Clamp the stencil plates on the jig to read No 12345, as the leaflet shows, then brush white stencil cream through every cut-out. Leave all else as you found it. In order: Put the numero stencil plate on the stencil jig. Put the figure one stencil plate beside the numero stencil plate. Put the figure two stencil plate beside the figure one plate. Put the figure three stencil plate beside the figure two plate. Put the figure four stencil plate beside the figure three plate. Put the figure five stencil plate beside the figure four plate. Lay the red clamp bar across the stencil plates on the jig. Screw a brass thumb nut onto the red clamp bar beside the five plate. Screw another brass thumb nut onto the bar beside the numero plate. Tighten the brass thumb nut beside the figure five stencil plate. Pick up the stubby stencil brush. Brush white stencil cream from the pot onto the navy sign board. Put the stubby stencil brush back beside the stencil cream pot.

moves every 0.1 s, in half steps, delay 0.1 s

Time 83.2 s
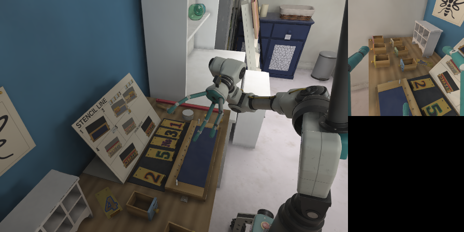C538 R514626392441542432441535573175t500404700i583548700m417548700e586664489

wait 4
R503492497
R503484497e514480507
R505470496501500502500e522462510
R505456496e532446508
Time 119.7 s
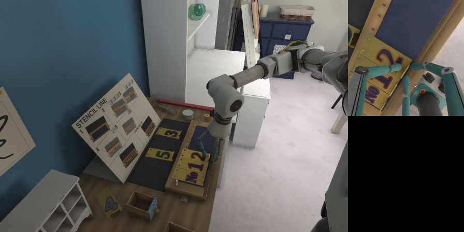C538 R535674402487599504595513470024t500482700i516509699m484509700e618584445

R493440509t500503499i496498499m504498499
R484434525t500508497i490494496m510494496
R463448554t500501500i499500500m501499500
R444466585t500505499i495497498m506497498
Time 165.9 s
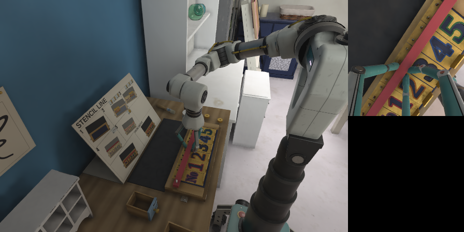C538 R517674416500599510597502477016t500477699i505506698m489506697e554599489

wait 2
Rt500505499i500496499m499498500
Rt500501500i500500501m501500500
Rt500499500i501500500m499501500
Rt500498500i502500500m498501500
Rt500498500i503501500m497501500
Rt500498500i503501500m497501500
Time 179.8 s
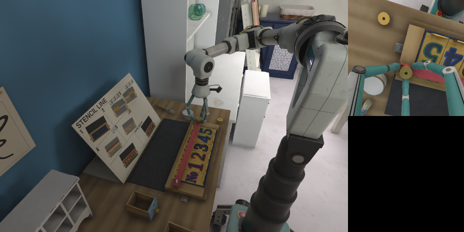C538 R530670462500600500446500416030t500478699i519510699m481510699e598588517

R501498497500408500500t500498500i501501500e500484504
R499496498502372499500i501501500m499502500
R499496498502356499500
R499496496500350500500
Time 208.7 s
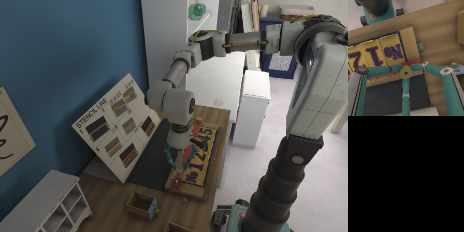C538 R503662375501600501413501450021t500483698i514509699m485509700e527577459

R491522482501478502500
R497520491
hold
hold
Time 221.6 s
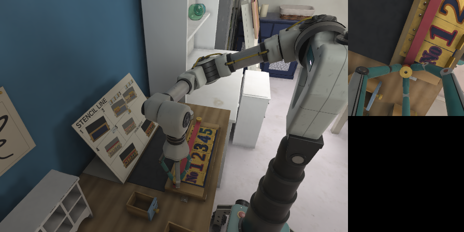C538 R500670371501600500585500448021t500483699i514509700m485509699e534601454

R501498497501652502500t500510497i488492495m510491496
R501498497500652500500
R501498497502628499500t500505499i494496498m505495498
R499498498502582499500t500501500i499500500m501500500
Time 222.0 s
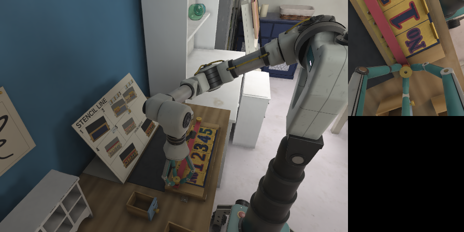C538 R500670371500600500518500402022t500483699i514509699m485508699e537608452

Rt500499500i501501500m499500500
Ri501501500m499500500
R502500499t500498500i501501500m498500500
Rt500498500i502501500m497501500
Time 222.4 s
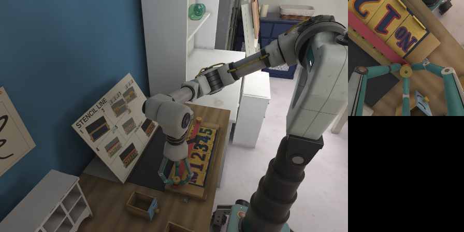C538 R500670371500600501492501400026t500481700i516511700m484510700e538611450

Rt500496500i504502500m496502500
hold
R501498497i502500500
Rt500499500
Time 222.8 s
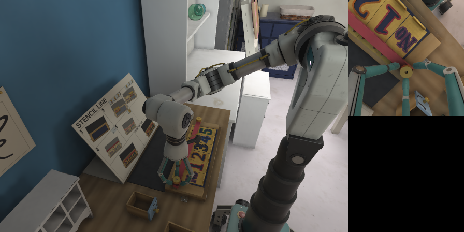C538 R500670371500600501492501400034t500477700i520512700m479512700e538611450

R501498497500476500500
R501498497500430500500
R501498497500388500500
R501498497500362500500
R501498497500352500500
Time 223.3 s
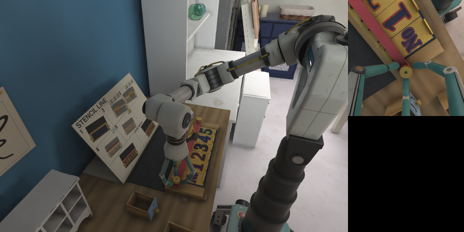C538 R500670371500600501521501402035t500476700i521512700m479512700e537608451

R501498497499348498500
R501498497499348498500e484462510
R501498497499348498500
R501500497500348500500
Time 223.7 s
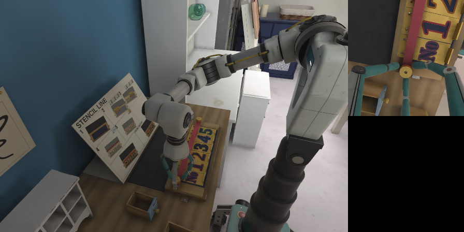C538 R500670371500600501586500450035t500476700i521512700m479512700e533601453

R499498498500348500500
R499500498500348500500
R501498497499348498500
R501498497499348498500
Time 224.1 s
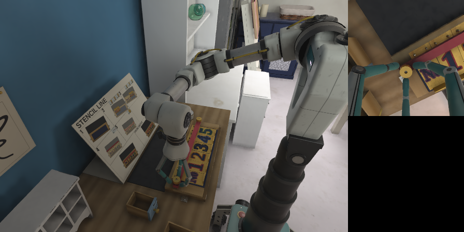C538 R500670371500600501595500531035t500476700i521512700m479512700e531595454

R501498497500348500500
R501498497500348500500
R501498497500348500500
R501498497499348498500
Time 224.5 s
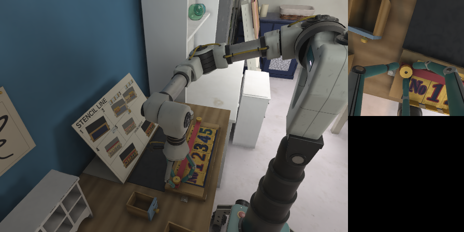C538 R500670371500600501540499592035t500476700i521512700m479512700e529589454

R502500499499348498500e494480502
R499498498499348498500
R502500499500348500500
R501498497500348500500
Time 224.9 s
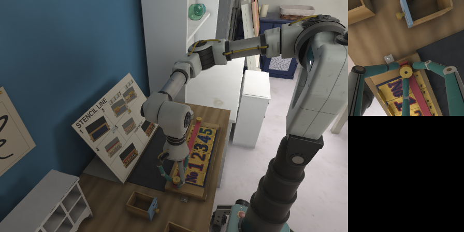C538 R500670371500600500458500591035t500476700i521512700m479512700e528585455

R501498497500348500500
R501498497499348498500
R501498497499348498500
R499498498500346500500t500505500i495497500m505498500
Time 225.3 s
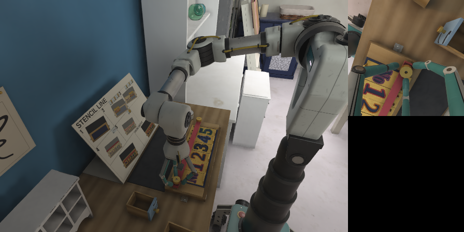C538 R500670371500600500404500529035t500476700i521512700m479512700e527581454

R501498497500346500500
R501498497500372500500t500505500i495497500m505497500
R501498497502418499500t500501500i495497500m504497500
R501500497t500502499i498499499m502499499
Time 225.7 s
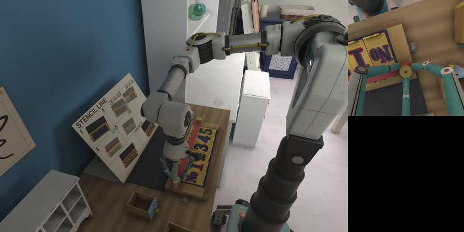C538 R500670371500600500414500449025t500481700i516509700m483509700e526577454

Rt500506498i492494497m509497497
Rt500512496i486490494m515494494
Rt500514495i483487492m519491493
R501498497500508500500
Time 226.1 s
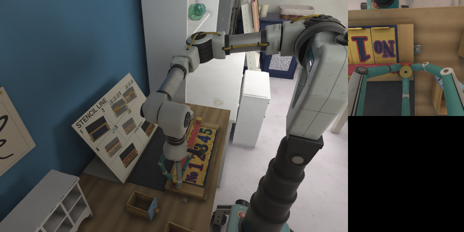C538 R500670371500600501424501435022t500482699i514510700m485509699e526577454

R501498497500546500500t500513496m517491494
R501498497500592500500i484487493
R503498497500628500500e506522504
R503498497501646502500
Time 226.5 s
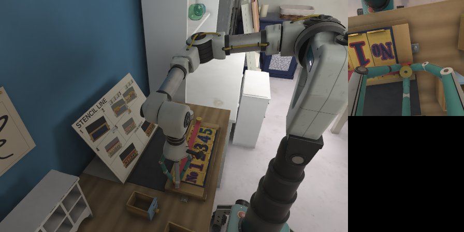C538 R500670371500600501413501451021t500483699i514509699m486509699e526578454

R503498497501650502500
R503498497501652502500
R501498497500652500500
R501498497500652500500
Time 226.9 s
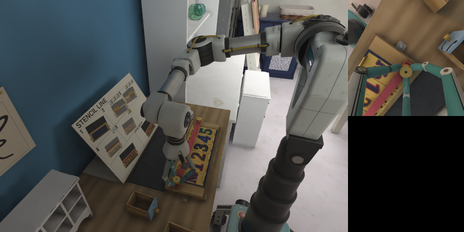C538 R500670371500600501405500530021t500483699i514509699m486509699e527581454

R501498497501652502500
R501498497501652502500
R500498496501652502500e510532503
R500498496501654502500
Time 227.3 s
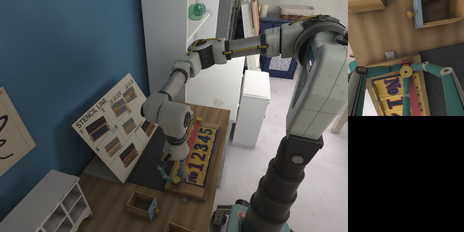C538 R500670371500600501459500591021t500483699i515509699m486509699e528584455

R501498497500654500500m515489494
R499498498501654502500
R499498498501652502500
R499498498501652502500
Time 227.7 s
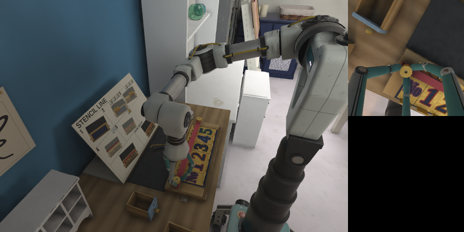C538 R500670371500600500541500591021t500483699i515509699m486509699e529590455

R499498498500652500500
R499498498500652500500
R499498498500652500500e515540494
R499498498503652501500
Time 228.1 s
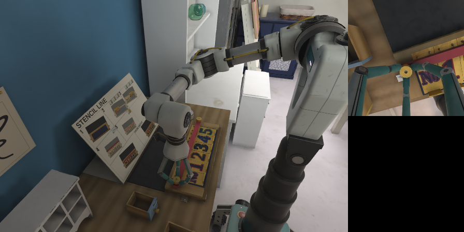C538 R500670371500600500596500530021t500483699i514509699m486509699e531595455

R499498498503654501500
R501498497503654501500
R502498499500654500500
R502498499500652500500
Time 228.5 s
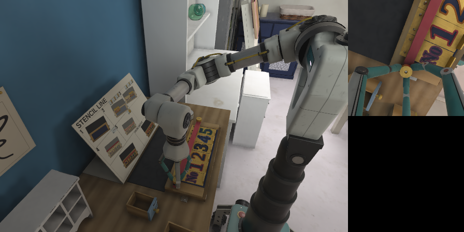C538 R500670371500600501585500448021t500483699i515509699m486509699e534601453

R502498499500652500500
R502498499503644501500t500509497i487490495m512491495e524548483
R502498499503606501500t500503499i496497498m504497498
Rt500499500i501500500m499500500
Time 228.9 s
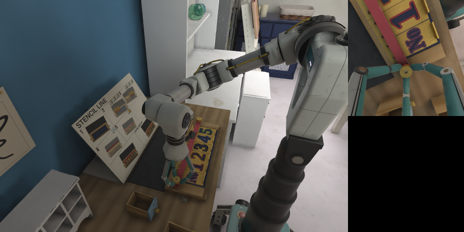C538 R500670371500600500518500402021t500483699i515509699m486509699e537608452

Rt500499500i501501500m499501500
R502498499500506500500t500498500i501501500m499500500
R501498497t500498500i502501500m498500500
Rt500496500i503501500m497501500
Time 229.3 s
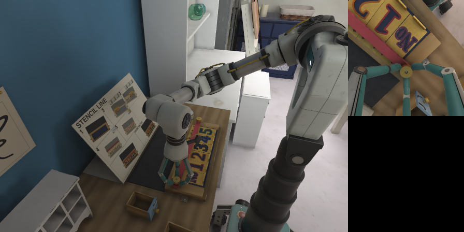C538 R500670371500600501492501400026t500481699i516510700m484511699e538611450

Rt500498500
Rt500499500i502501500m498501500
Rt500499501
R501498497500492500500m499500500
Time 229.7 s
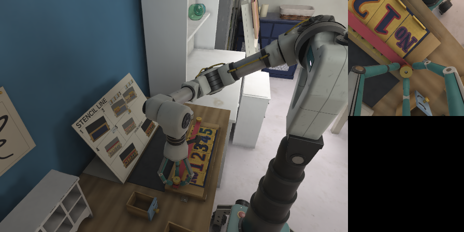C538 R500670371500600500492501400032t500478699i520512700m481512699e538611450

R501498497500454500500i501500500m499500500
R501498497500408500500t500499500
R501500497500372500500
R501500497500354500500
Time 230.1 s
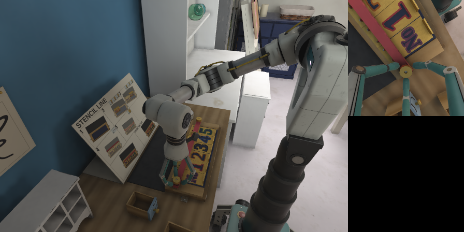C538 R500670371500600500521500402034t500476700i521512700m480512699e537609451

R501500497500350500500
R502498499499348498500
R501498497499348498500
R501498497499348498500
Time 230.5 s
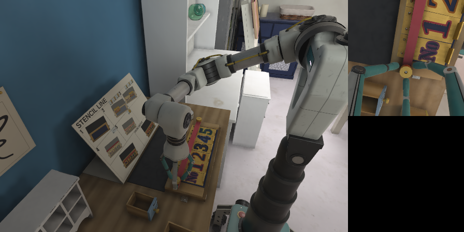C538 R500670371500600500586500450035t500476700i521512700m480512699e534602453

R501498497500348500500
R501498497500348500500
R501498497500348500500
R501498497500348500500
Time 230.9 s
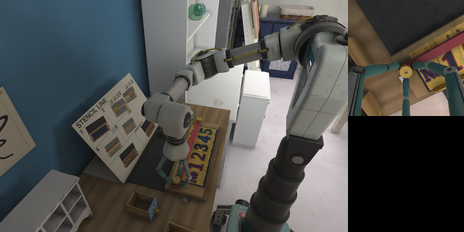C538 R500670371500600501595500531035t500476700i521512700m480512699e531595454

R499498498500348500500
R501498497499348498500
R502498499499348498500e492476503
R501498497499348498500
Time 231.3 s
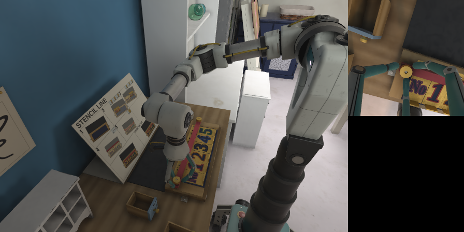C538 R500670371500600501540499592035t500476700i521512700m480512699e529589455

R502500499500348500500
R501498497500348500500
R499498498500348500500
R501498497500348500500
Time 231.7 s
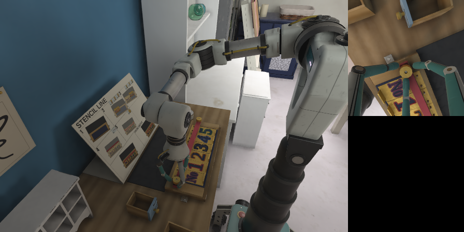C538 R500670371500600501458499591035t500476700i521512700m480512699e528585455

R499498498499348498500
R501500497499348498500
R501498497499348498500
R501498497500348500500t500503500i497498500m502498500
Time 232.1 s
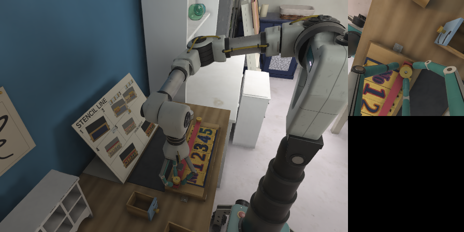C538 R500670371500600500404500529035t500476700i521512700m480512699e527581454

R501498497500346500500t500505500i495497500m504497500
R501498497500354500500t500505500
R501498497500394500500t500505500i495497500m504498500
R501498497500440500500t500501500i495497500m504498500
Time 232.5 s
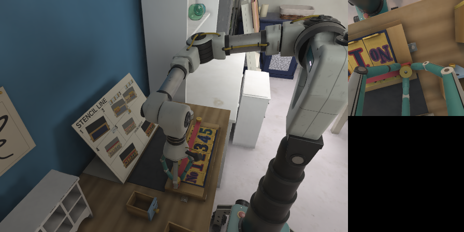C538 R500670371500600500414500449026t500480700i516509700m483509699e526578454

R501498497t500502499i498499499m501500499
Rt500507498i493495497m508497497
Rt500512496i487491494m515494495
Rt500514495i483488492m519492493
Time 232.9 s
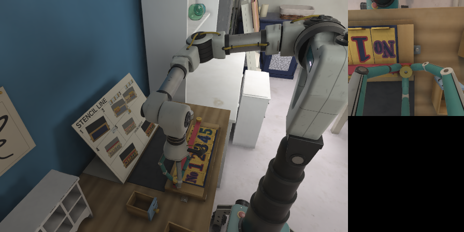C538 R500670371500600500424500435023t500482699i515509700m484508699e526577454

R501498497500526500500
R501498497500570500500i483488493
R501498497500614500500
R500498496500638500500m517492494e506526500
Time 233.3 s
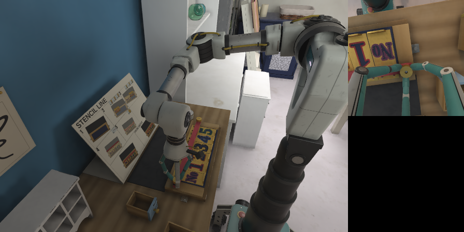C538 R500670372500600500413500451021t500483699i515508699m485508699e526577454

R500498496500648500500
R500498496502652499500
R500498496501652502500
R501498497501652502500
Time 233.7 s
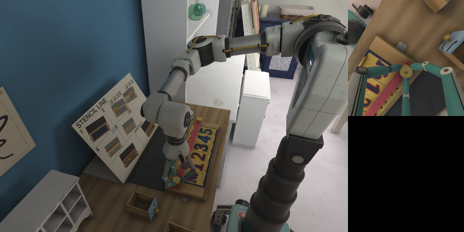C538 R500670371501600500405501530021t500483699i515508699m485508699e527581454

R501498497501652502500
R499498498500654500500
R499498498500654500500
R499498498501654502500
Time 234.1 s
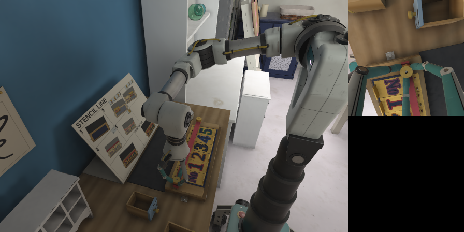C538 R500670371500600500459500591021t500483699i515508699m486509699e528584455

R499498498501652502500
R499498498503652501500i481490493m516491494
R499498498500652500500
R499498498500652500500
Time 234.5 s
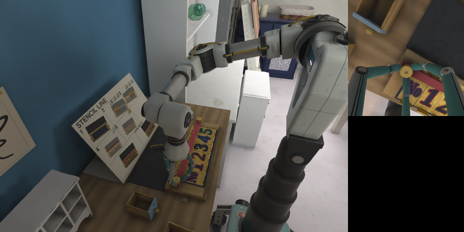C538 R500670371500600500541500591021t500483699i515509699m485508699e529588455

R499498498500652500500e513538500
R502498499500652500500
R502498499503652501500
R502498499503654501500
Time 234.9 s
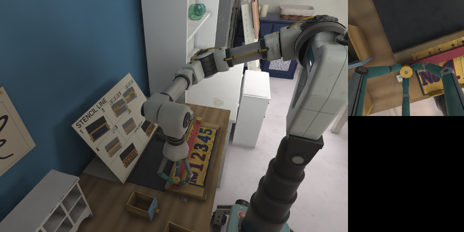C538 R500670371500600500595500530021t500483699i515509699m485508699e531594455

R501498497503654501500
R502498499500652500500
R502498499500652500500
R502498499500652500500e522548490
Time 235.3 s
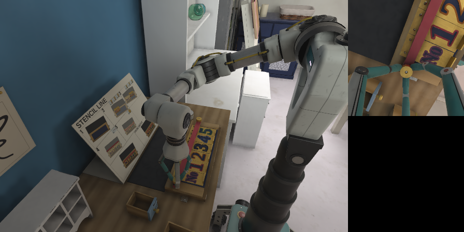C538 R500670371500600500585500448021t500483699i515509699m485508699e533600454

R501498497501652502500t500512497m517492494
R503498497501652502500
R503498497501628502500t500506498i491494496m509496497
R503498497500582500500t500500499i499500500m499500500
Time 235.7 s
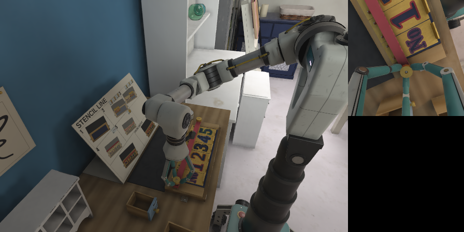C538 R500670371500600500518500402021t500483699i515509699m485508699e537607452

R503498497502540499500t500499500i500501500
Rt500499500i501501500m499501500
R501498497t500499500i501502500m498501500
R501498497500500500500t500498500i502502500m498501500
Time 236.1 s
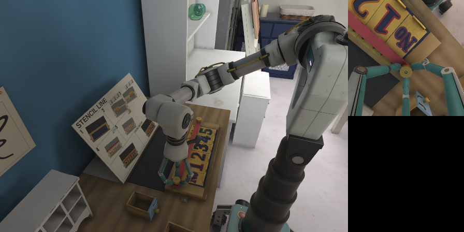C538 R500670371500600501492501400026t500481699i517510700m483510699e538610451

Rt500497500i503502500m497501500
Ri502501500m498501500
Ri502501500
Rt500499500m499501500
R501500497500474500500
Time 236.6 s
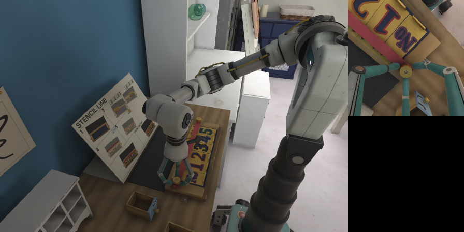C538 R500670371500600500492500400032t500478699i519512700m480511699e538610451

R501500497500430500500
R500498500500388500500
R499498498500362500500
R501498497500352500500t500499501
